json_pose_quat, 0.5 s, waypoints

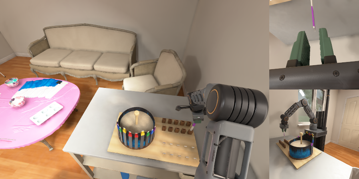R 521 -121 941, 0 -32 -95, 100 -1 1, 20. Base. Camera 23 180 1574, 74 12 -66, 16 -99 0
{"arm": {"position": [0.521, -0.121, 0.941], "rotation": [0.118, 0.702, 0.692, -0.115], "gripper": 0.020}, "base": [0.000, 0.000, 0.000]}

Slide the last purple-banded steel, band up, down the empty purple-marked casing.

{"arm": {"position": [0.522, -0.121, 0.919], "rotation": [0.119, 0.703, 0.692, -0.114], "gripper": 0.000}}
